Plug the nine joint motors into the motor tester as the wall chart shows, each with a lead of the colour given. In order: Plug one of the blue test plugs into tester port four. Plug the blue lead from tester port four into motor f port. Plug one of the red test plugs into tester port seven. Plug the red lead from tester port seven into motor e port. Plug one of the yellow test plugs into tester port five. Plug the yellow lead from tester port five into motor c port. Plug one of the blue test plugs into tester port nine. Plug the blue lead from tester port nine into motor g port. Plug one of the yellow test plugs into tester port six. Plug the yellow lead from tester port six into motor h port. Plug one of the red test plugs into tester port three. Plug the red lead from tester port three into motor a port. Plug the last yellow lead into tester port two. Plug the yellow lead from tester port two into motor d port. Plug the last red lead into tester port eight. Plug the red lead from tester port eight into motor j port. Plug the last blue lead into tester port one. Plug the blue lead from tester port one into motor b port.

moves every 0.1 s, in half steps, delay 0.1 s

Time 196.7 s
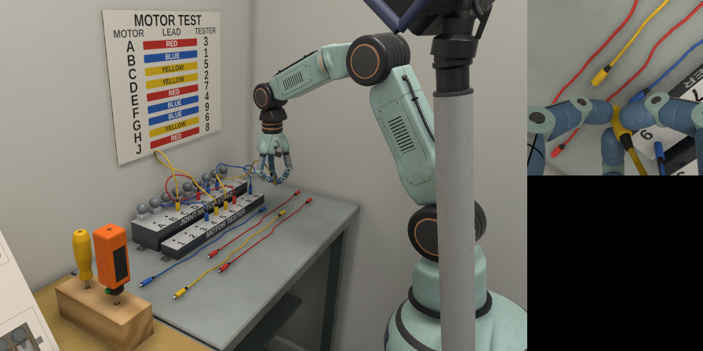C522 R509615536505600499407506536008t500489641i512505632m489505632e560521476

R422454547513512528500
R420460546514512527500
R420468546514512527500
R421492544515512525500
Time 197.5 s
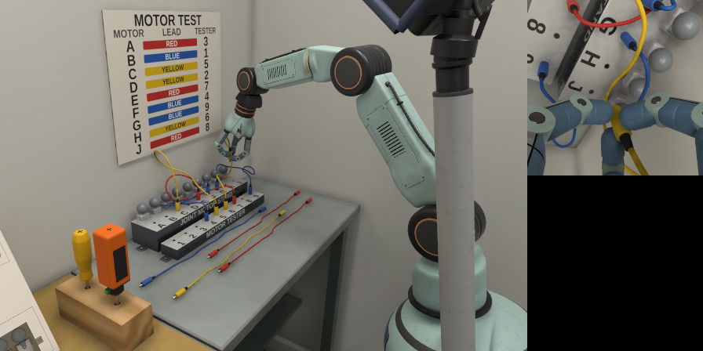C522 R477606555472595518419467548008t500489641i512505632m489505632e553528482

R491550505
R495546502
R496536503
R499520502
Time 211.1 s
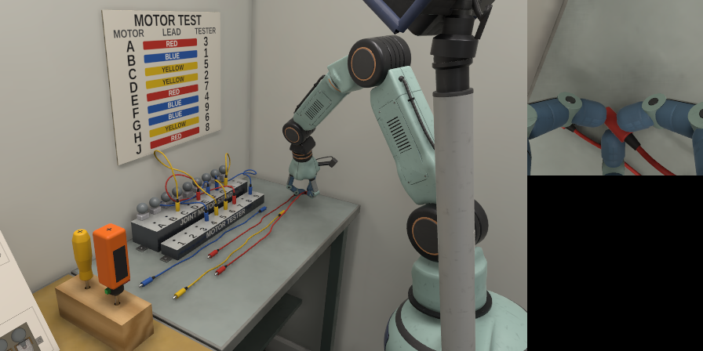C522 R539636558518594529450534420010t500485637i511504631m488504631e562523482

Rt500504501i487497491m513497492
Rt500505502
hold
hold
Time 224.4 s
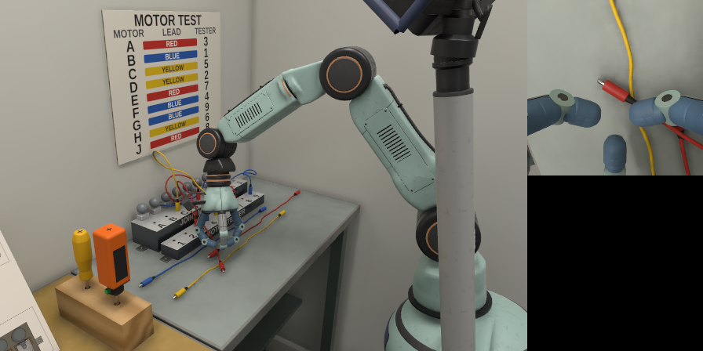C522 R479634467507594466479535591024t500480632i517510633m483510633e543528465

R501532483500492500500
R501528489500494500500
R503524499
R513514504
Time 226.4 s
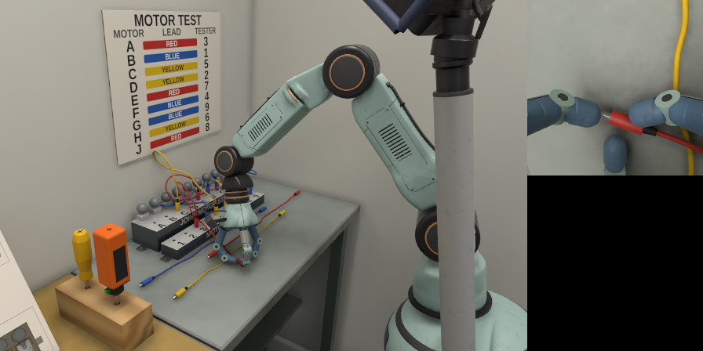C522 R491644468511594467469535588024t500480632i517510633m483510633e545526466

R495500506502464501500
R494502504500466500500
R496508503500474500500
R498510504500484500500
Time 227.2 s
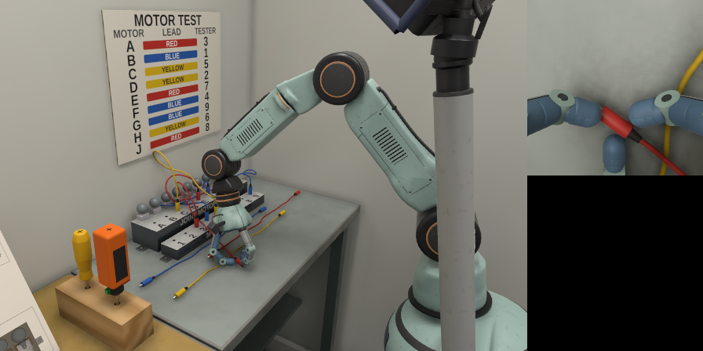C522 R490645469520594473442534574024t500480632i517510633m483509633e541530466

R500502500t500505500i496497500m505498500
hold
Rt500499500i495497500
Ri495498500m504497500
Ri495498500m505497500
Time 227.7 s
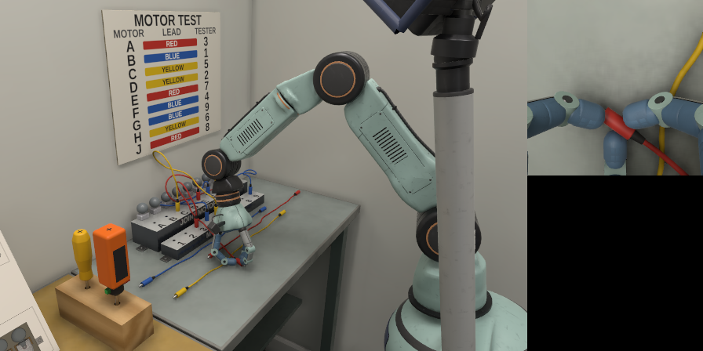C522 R490645469520594473442534574016t500481632i513507633m487507633e541530466

Rt500501500i499500499m501500499
Rt500508497i491496494m508496494
Rt500513493i484492487m515492487
Rt500513492i482491485m517491485
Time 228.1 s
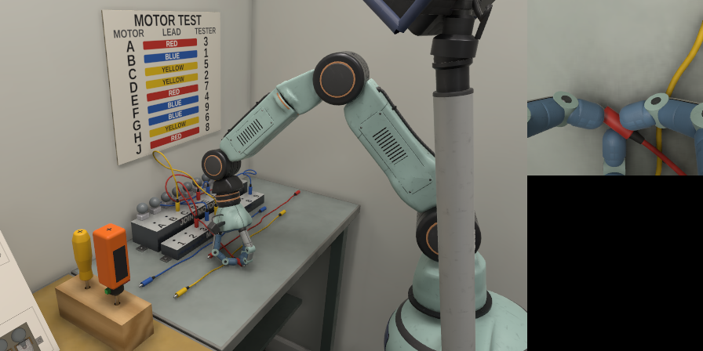C522 R490645469521594473442534574012t500483631i512506632m489506632e541530466

R500502500t500513492i482490485m518491485
Rt500514492i481490485m518490485
Rt500514491i481490484m519490484
Rt500515491i480490483m520490483
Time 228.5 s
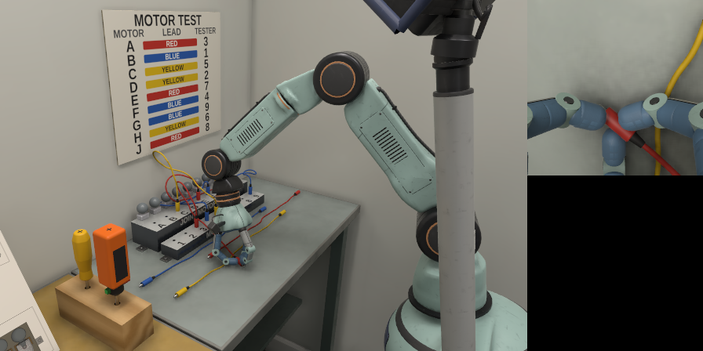C522 R490645469521594473442534574011t500484632i511505632m489505632e541530466

hold
R500500500
R500492500
R500480500
R500462500
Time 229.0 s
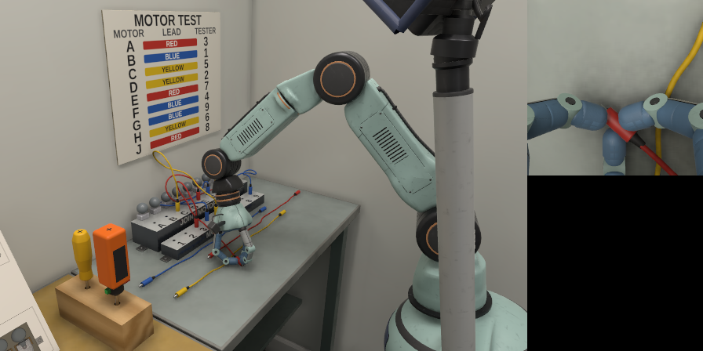C522 R490644469521594473442534574010t500485632i511505632m489506632e542529465

R499452502
R500468500
R498488499
hold
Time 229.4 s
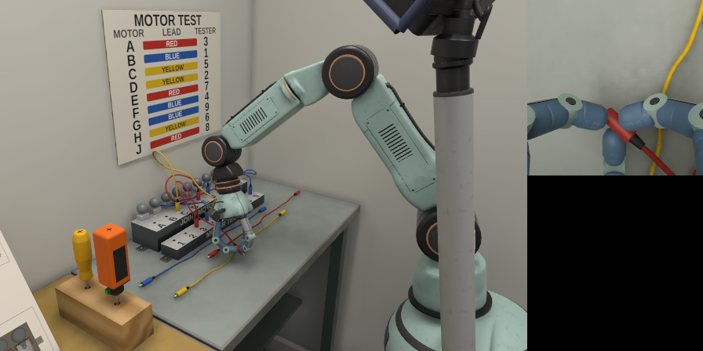C522 R490636469520594473442534574010t500485632i511505632m489506632e545526464

hold
Rt500498505i479489483m520489483
Ri487493490m513493490
Rt500500503i487495491m513495491
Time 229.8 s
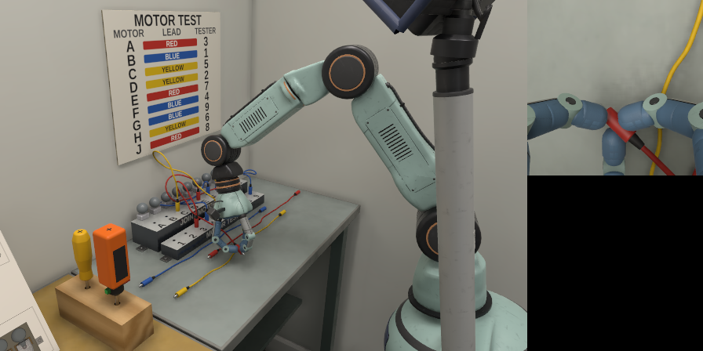C522 R490636469521594473442534574010t500484634i511504632m489504632e545526464

Ri487499492m514499492
Rt500501501
hold
hold
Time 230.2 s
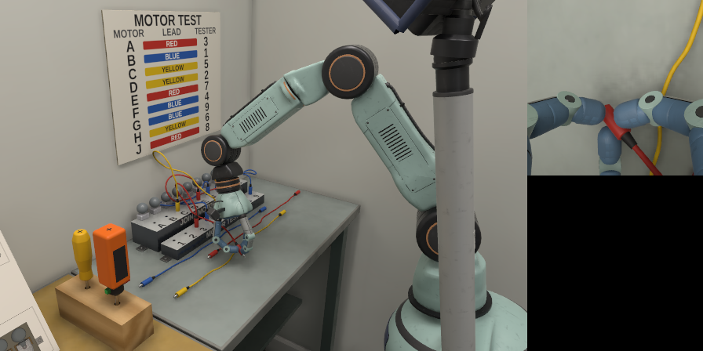C522 R490636469521594473442534574010t500483637i511502633m489502632e545526464

hold
hold
R497512507
R492522512
R493522510
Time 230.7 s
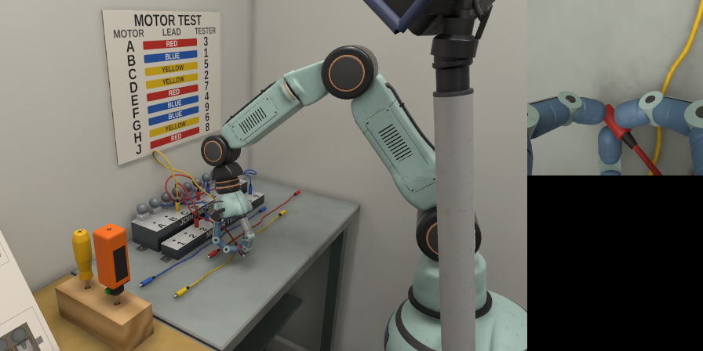C522 R490638470521594473442534574010t500483637i511502633m489502633e543528465

R498518504
R500510500
hold
hold
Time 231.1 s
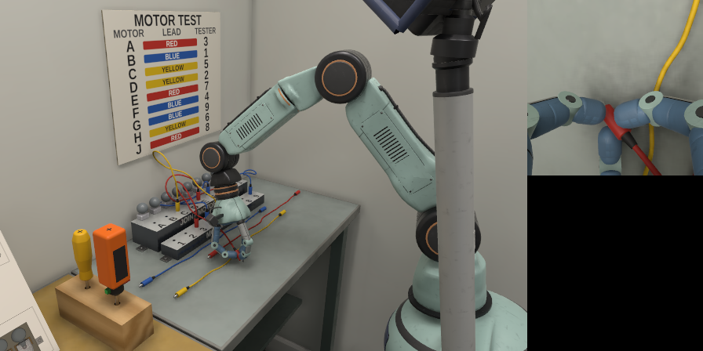C522 R489641471521594472442534574010t500483637i511502633m489502633e542529466

Ri492498495m510497494
Ri497500498m504499498
Rt500499500i501501500m499501500
Rt500496500i502502500m497502500
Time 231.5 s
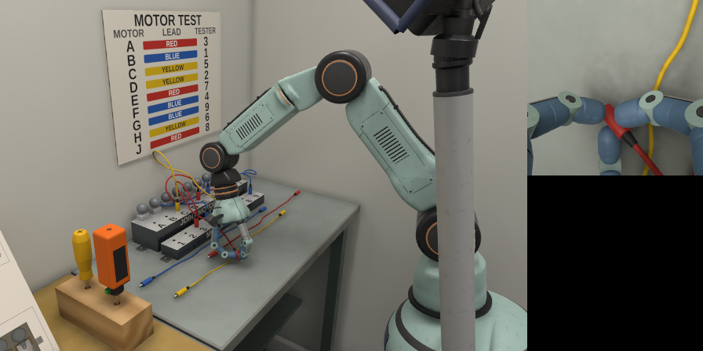C522 R489641471521594473442534574011t500483638i512502633m488502633e542529466

Rt500494500i504503500m496503500
Rt500495497i507506499m493506499
Rt500499497i505506500m496506500
Rt500501497i502504500
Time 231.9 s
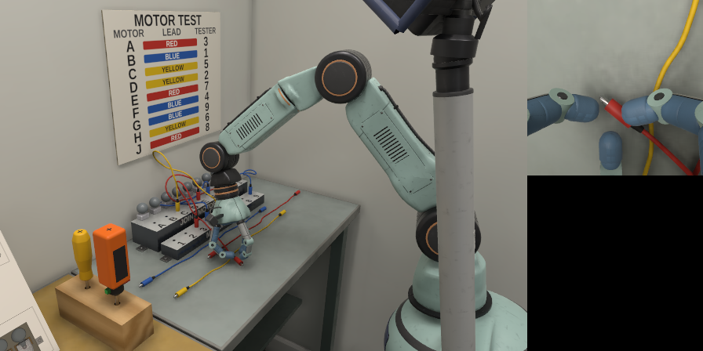C522 R489641471521594473442534574024t500478635i518508632m482508632e542529466

Rt500502498i500502500m500502500
hold
Rt500501499
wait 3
R497482505
R493466510
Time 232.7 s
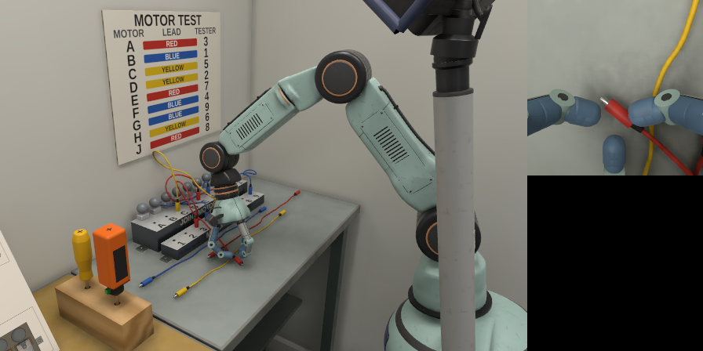C522 R489639471521594473442534574024t500480633i518509633m482509633e542529466

R493464510
R497470507501500498500
R498484504
hold
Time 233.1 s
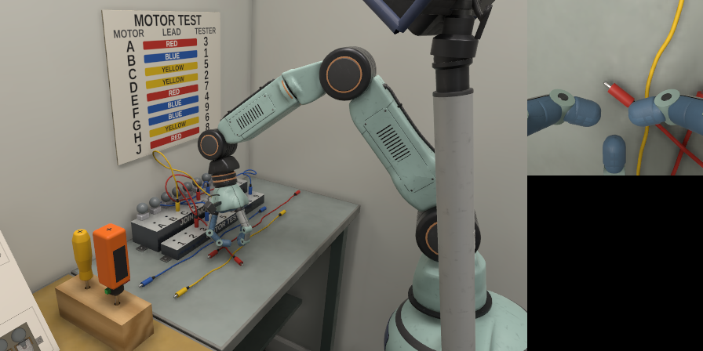C522 R488633473521594473442534574024t500480633i518509633m482509633e544527465

R500500500
hold
R500502500
R503516495500504500500
R505530489500506500500
R505534489500506500500
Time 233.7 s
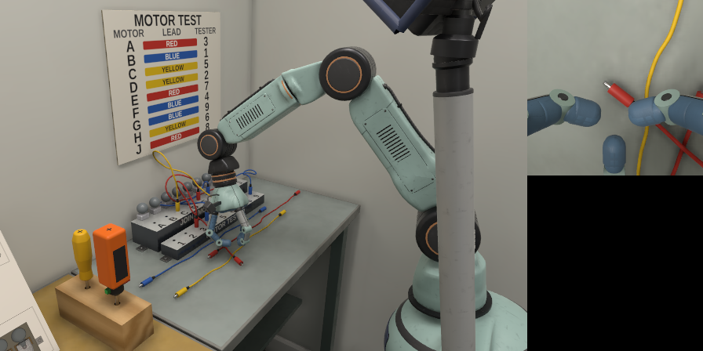C522 R488635472521594473443534575024t500480633i518509633m482509633e543528465

R506534492500506500500
R504530495
R502522501
R512512508
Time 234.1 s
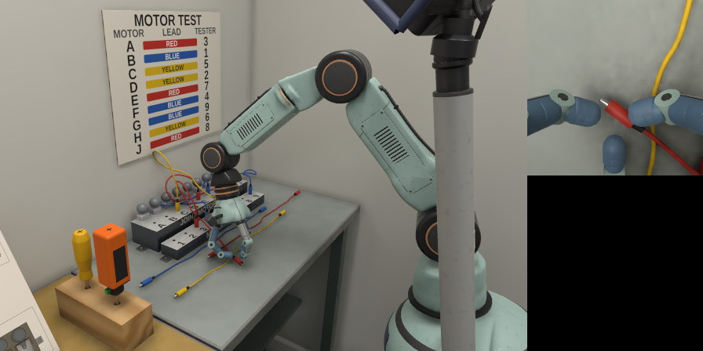C522 R489642471520594472446534577024t500480633i518509633m482509633e542529466

R524504516
R525500517
R522500515
R510500507
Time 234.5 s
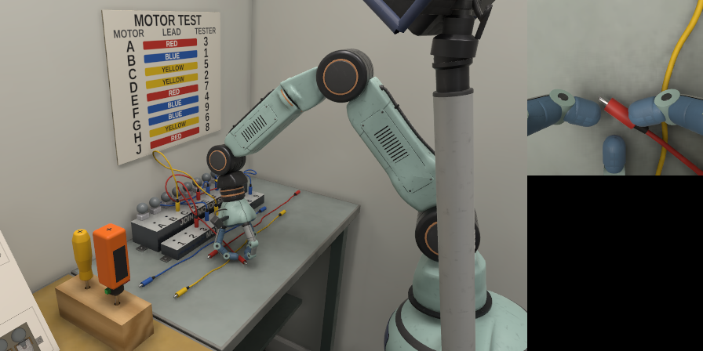C522 R494643474520594472446534577024t500480633i518509633m482509633e544528467

R498500499
R495500496500500500500
hold
hold
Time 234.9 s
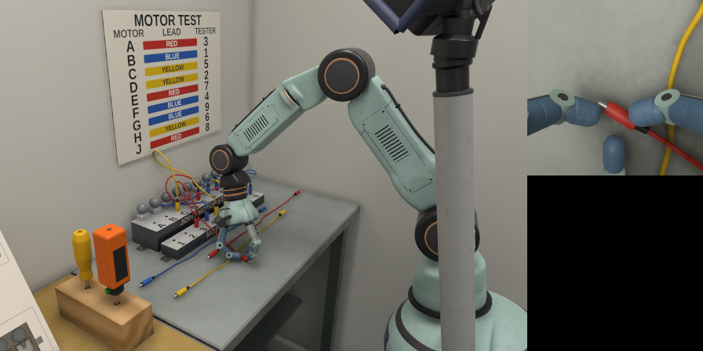C522 R494643474520594472446534577024t500480633i518509633m482509633e543528467

hold
R496508500500502500500
R496514500
R496510500
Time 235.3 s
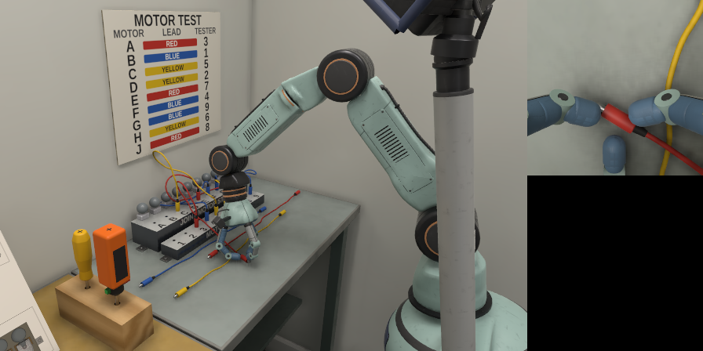C522 R493644474519594472447534577024t500480633i518509633m482509633e543529467

hold
Ri500501501
R500502500i500502501m500501501
Rt500505500i496499501m504499501
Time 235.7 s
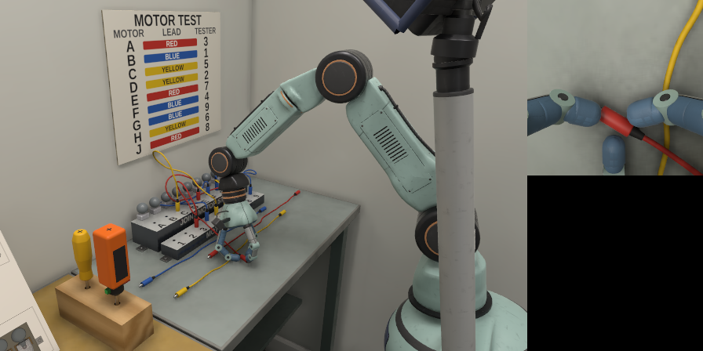C522 R493645474519594472447534577023t500480633i517509632m482509632e542529467

hold
Rt500500499i495498500m505498500
Rt500498500i495498500m505498500
Ri495498500m505497500
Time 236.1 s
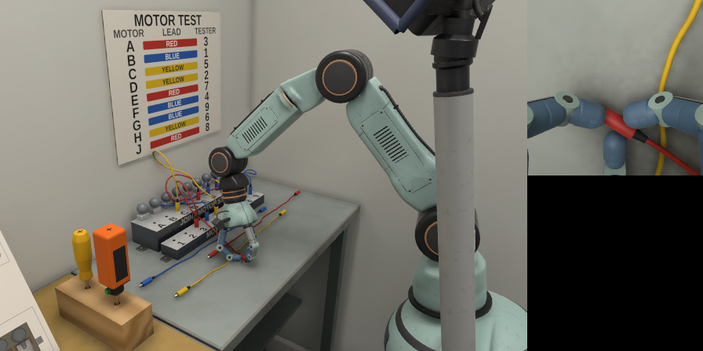C522 R493645474519594472447534577015t500482632i513507633m487507633e542529467

Ri499500499m501500499
Rt500507497i491496494m508496494
Rt500513492i484492487m515492487
Rt500516490i480490483m520489483
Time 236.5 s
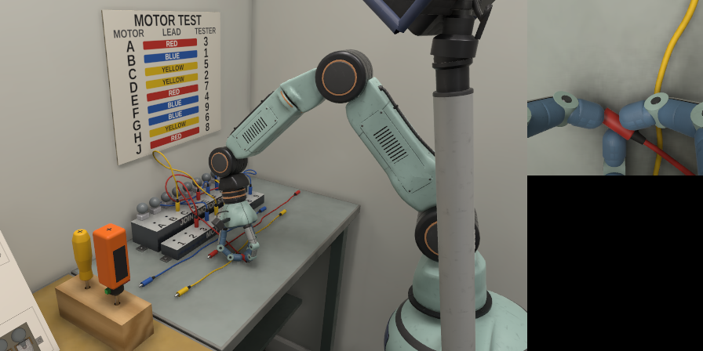C522 R493645474519594472447534577012t500483632i512505632m489506632e542529467

hold
hold
hold
R500500500t500514491
R500492500
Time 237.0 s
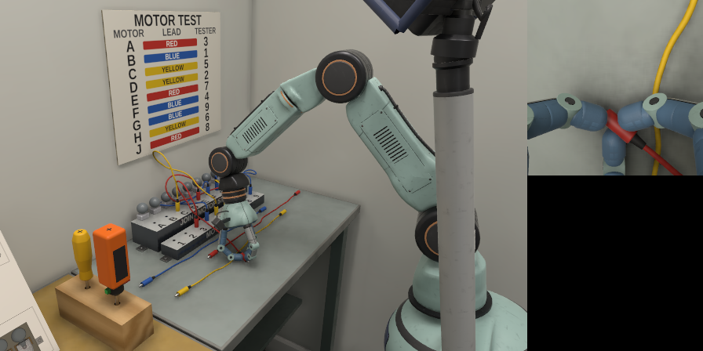C522 R493645474519594472447534577010t500485631i511505632m489505632e542529467

R500480500
R500462500
R500452500
R499466502
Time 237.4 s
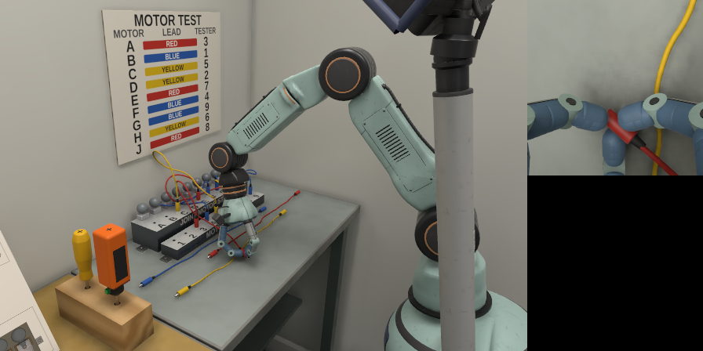C522 R493639474519594472447534577010t500485632i511505632m489506632e546526466

hold
R500500500
hold
Rt500506504i480490483
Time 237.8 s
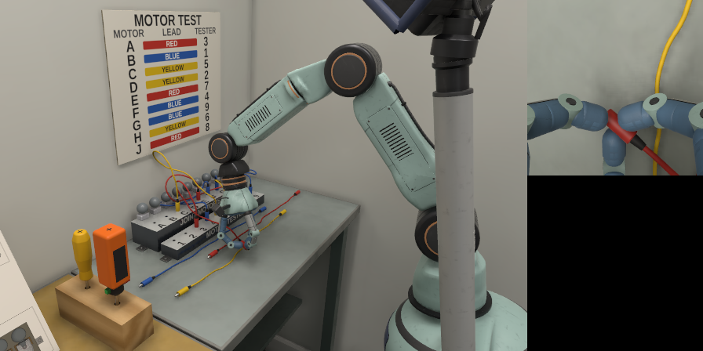C522 R493636474519594472447534577010t500485632i511505632m489505632e546526466

Rt500507506i487493491m513493491
Ri487494491
Ri486496490m514496490
Rt500506500
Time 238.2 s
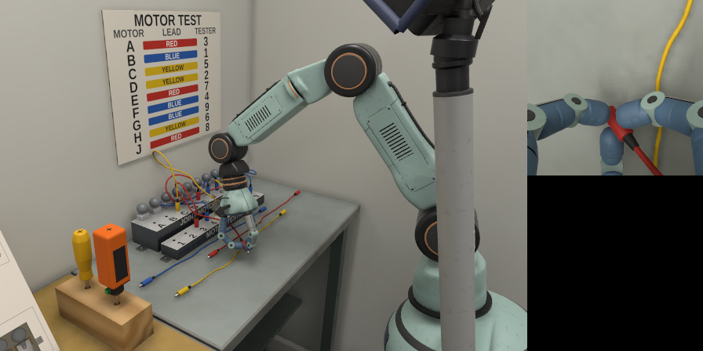C522 R493636474519594472447534577008t500487639i512503633m489504633e546526466

Rt500507501m514496490
Ri488497492m512496492
hold
hold
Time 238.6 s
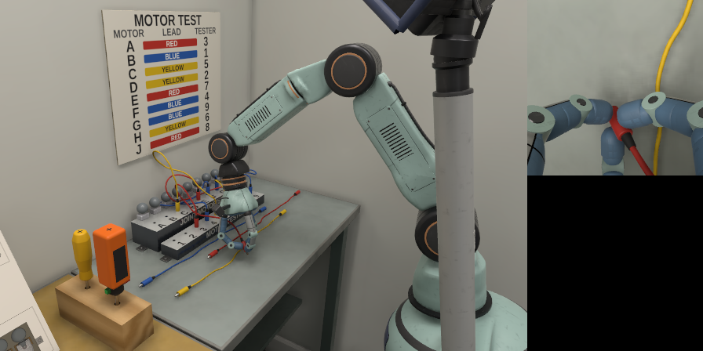C522 R493636474519594472447534577007t500490642i512504633m488505634e546526466

hold
R486484502505498504500
R471466506512494508500
R456446512516488512500
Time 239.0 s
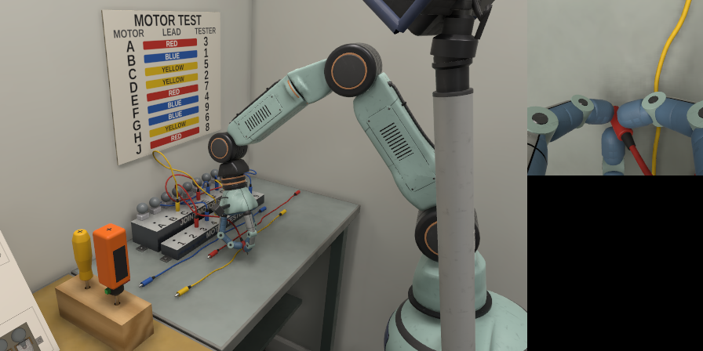C522 R492635474518595473446533577007t500490642i512504634m488505634e547525465

R444432515521484517500
R432428516522482519500
R428430517521482521500
R425436517521484521500
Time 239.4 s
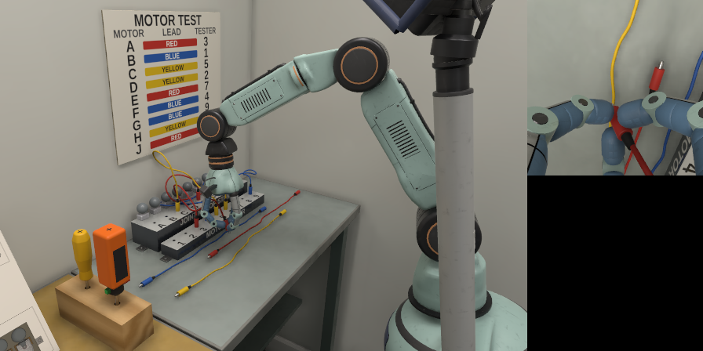C522 R480621477509599488435515574007t500490642i512504634m488505634e549522462

R421440518522484524500
R418448519520482523500
R414452519519482525500
R413462520519484525500
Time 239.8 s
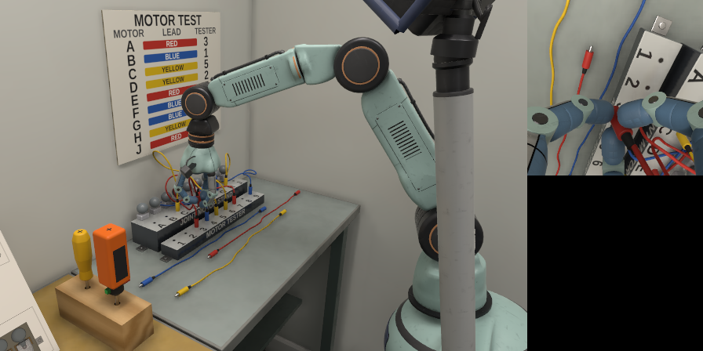C522 R462608481493600504425492565007t500490642i512504634m488505634e548523459

R412470522518482526500
R417494525517484526500
R428518525514486522500
R448538520508490515500
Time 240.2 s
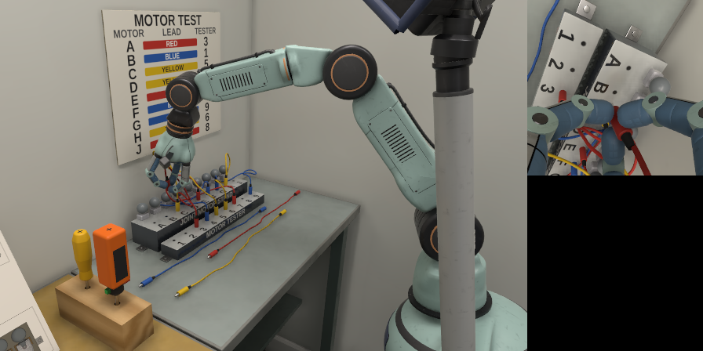C522 R443602486474596514421471553007t500490642i512504634m488505634e543526459

R470546512505496509500
R486548507
R494550504
R496544503
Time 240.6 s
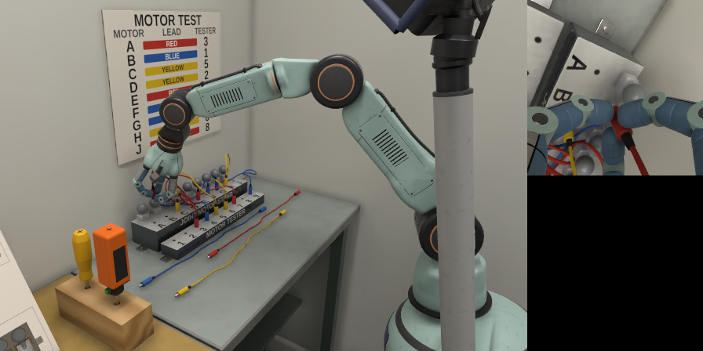C522 R434611489467593517421463548007t500490642i512504634m488505634e537531461

R496536503
R499520502
hold
hold
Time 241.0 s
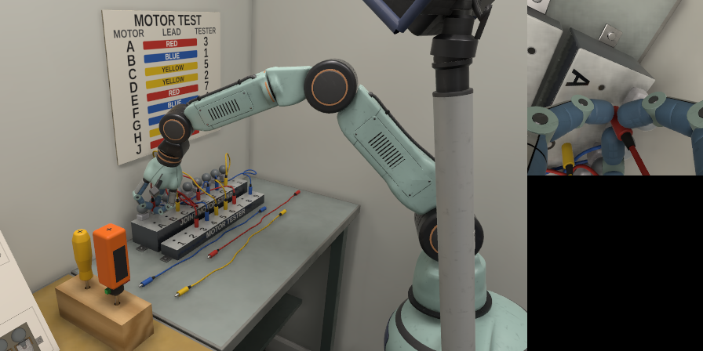C522 R434619490467593517421463548007t500490642i512504634m488505634e535533461

R500500500
R500502500
R500514500499498502500
R500524500
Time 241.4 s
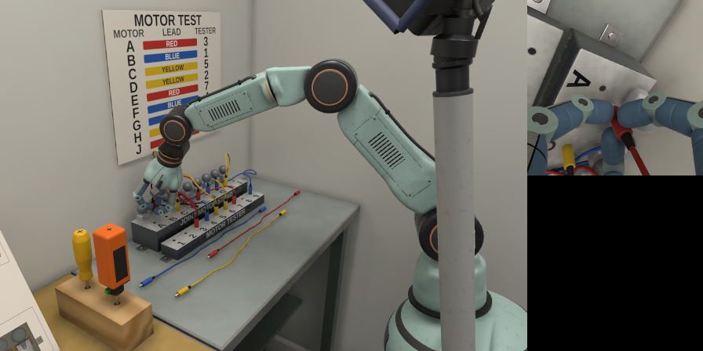C522 R434619490466593517421462548007t500490642i512504634m488505634e535533461

R500524500
R500520500
R500512500
hold
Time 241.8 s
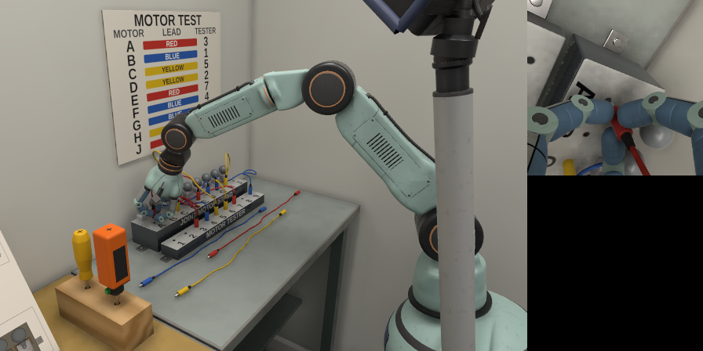C522 R434624490466593516421462548007t500490642i512504634m488505634e534534462

hold
R500500500
hold
R500502500
R502504501
R502506501
R500506500
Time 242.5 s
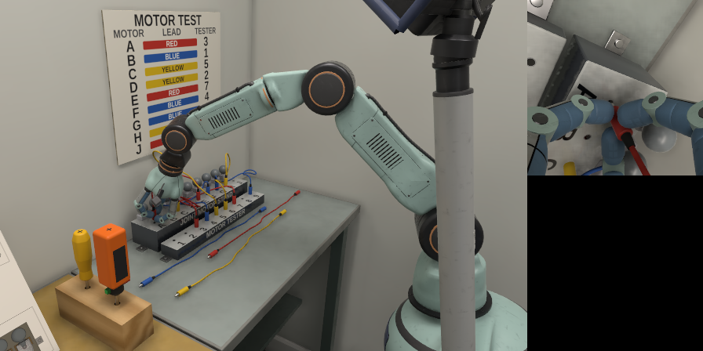C522 R434625490466593516421462548007t500490642i512504634m488505634e534534462

R500508500
R500508500
R500508500499500497500
R500510500496500494500
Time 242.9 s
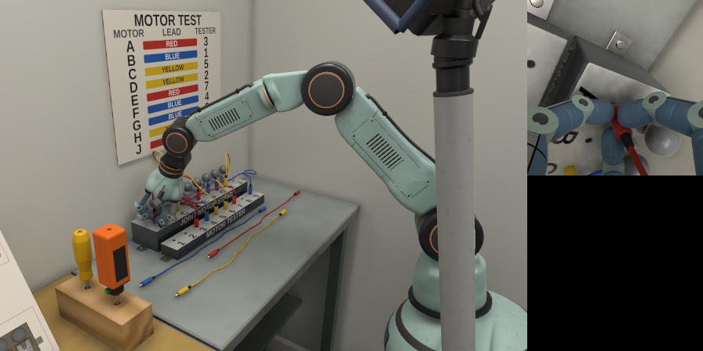C522 R434626490465592517421462548007t500490642i512504634m488505634e534535462

R500512500495500491500
R500514500495500491500m511496493
R500514500496500494500
hold
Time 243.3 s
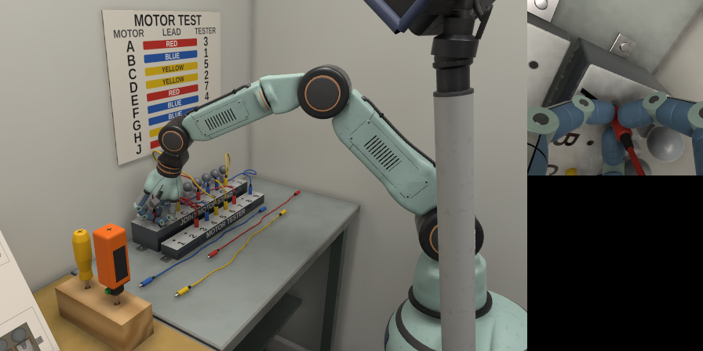C522 R434627490470594514419467549007t500491642i512504633m488505633e532537463

hold
R496508503497500492500t500500492i498502500m502501499
R494506504493500486500t500489490i503505500m497504499
R490502506492502480500t500487489i504506499m496505499
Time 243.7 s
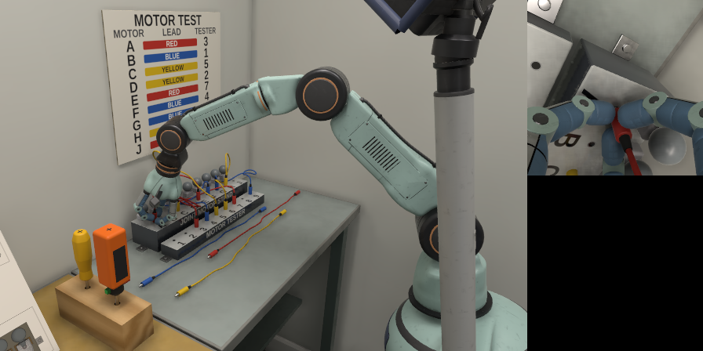C522 R434627490472595513418470549007t500491640i512505633m488505633e531538463

R490494506491502478500t500492495i504505499m496504499
R493494505493500481500t500499500i502502500
R496496503495500487500t500502502i500499500m499500500
Rt500502502m500500501
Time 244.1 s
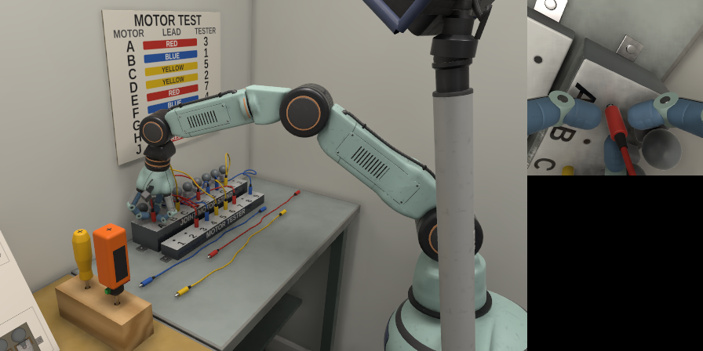C522 R433627491487599508415485551021t500480631i516510632m484509632e524548465

R499500502
hold
hold
Rm500500501
hold
hold
hold
Rm500501500
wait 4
Rt500505500i496498500m505498500
R497500501
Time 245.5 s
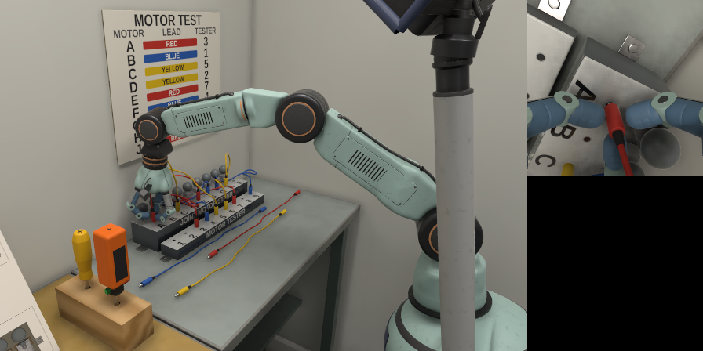C522 R433626491489599507415487551019t500482633i515509632m485509633e522550465

Rt500505500i496498500m505497500
Rt500502500i496497500m505497500
Rt500499499i496497500m500499499
R500502500t500504498i495497497m506496496
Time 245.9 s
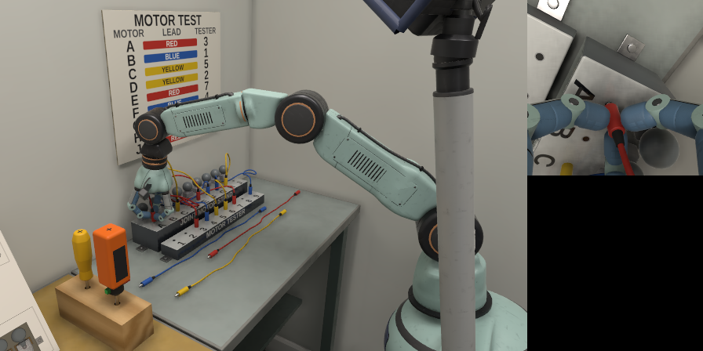C522 R432626491489599507415487551010t500487633i511507633m490506634e522550465

R503506499t500511493i487493489m514492488
R503508499t500514491i485491486m517490485
R500512500t500515490i484490485m518489484
R500514500t500516489i482490484m519489483
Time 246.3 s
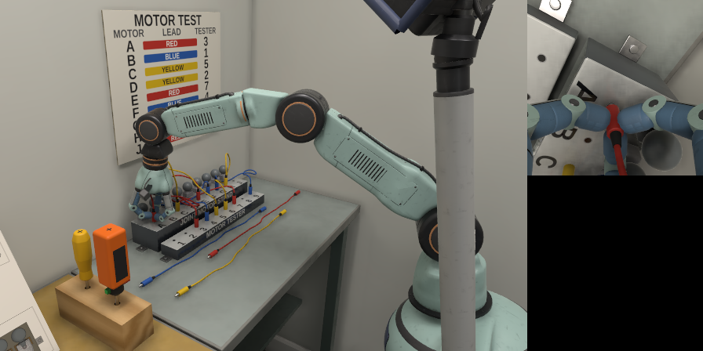C522 R433627491489599507415487551007t500487632i509506631m491505632e522550465

R499518502t500517487i480489482m521488480
R499520502
R499524502
R499524502t500517488m521487481
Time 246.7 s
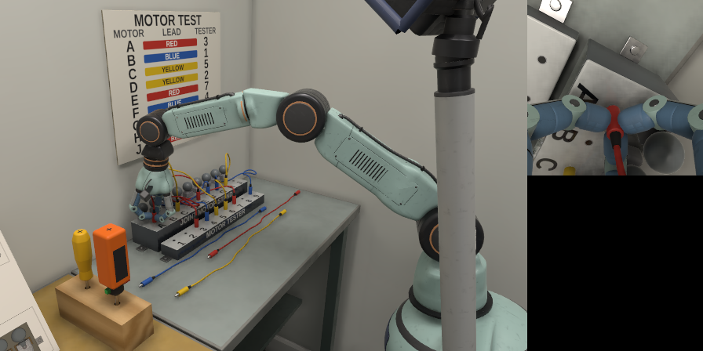C522 R433627491489599507415487551007t500488632i510506631m491506632e522550465

R500518500
hold
hold
R499512502t500515489i482489484m519488483
R499508502t500506495i492495493m509494492
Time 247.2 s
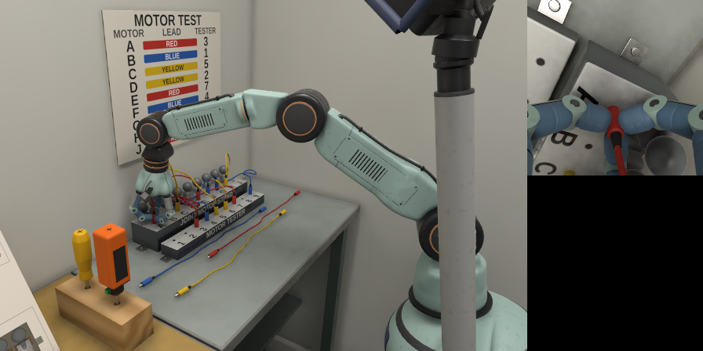C522 R433628491489599507415487551007t500488632i510506631m491506632e522550465

R500502500500500500500t500496499i503502499m496501499
R502494501t500492501i508504502m492504501
R504478497t500492502i509505503m491505502
R506462496500502500500m492504502
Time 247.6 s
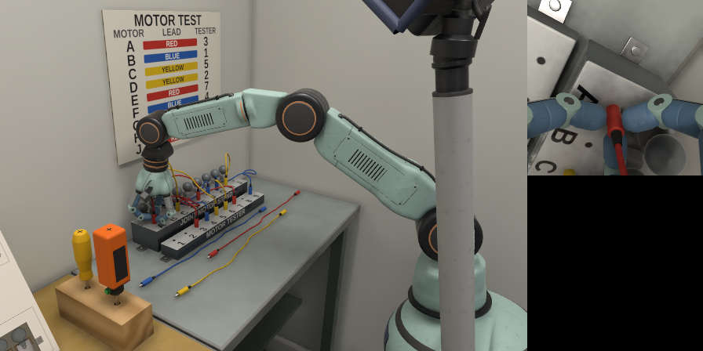C522 R433627491489599507415487551017t500482632i514508632m486508632e523549465

R509458495498508499500t500499500i502501500m495503501
R512458493497514496500
R517458488496522494500
R523458484495530493500m501499500
